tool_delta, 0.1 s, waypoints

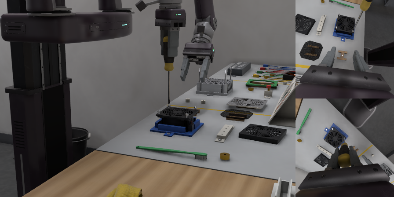R 63 126 1127, -1 100 0, -45 0 89, 30. L 148 221 1239, -26 74 -62, -92 1 40, 55. Base. Camera 1163, 0 23 97, 100 0 0

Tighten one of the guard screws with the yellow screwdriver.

R501498501500500418470 L500501501500499500500 B500500500
